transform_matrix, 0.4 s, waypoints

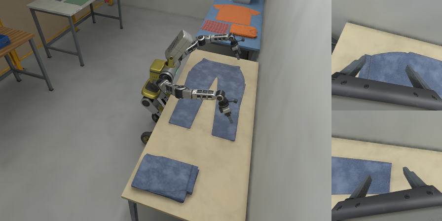R 639 -434 1001, 54 -3 -84, 27 -94 20, 88. L 626 445 1005, 56 -1 -83, -1 -100 0, 110. Base. Camera 482 -1662 2205, -18 67 -72, 95 30 4
right matrix: 0.801 0.266 0.536 0.639 0.334 -0.942 -0.031 -0.434 0.497 0.204 -0.843 1.001; gripper: 0.088
left matrix: 0.826 -0.014 0.563 0.626 -0.012 -1.000 -0.009 0.445 0.563 0.001 -0.826 1.005; gripper: 0.110
base: 0.000 0.000 0.000

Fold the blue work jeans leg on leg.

right matrix: 0.825 -0.013 0.565 0.643 -0.012 -1.000 -0.005 -0.418 0.565 -0.003 -0.825 0.984; gripper: 0.085
left matrix: 0.826 -0.014 0.563 0.626 -0.012 -1.000 -0.008 0.445 0.563 0.000 -0.826 1.005
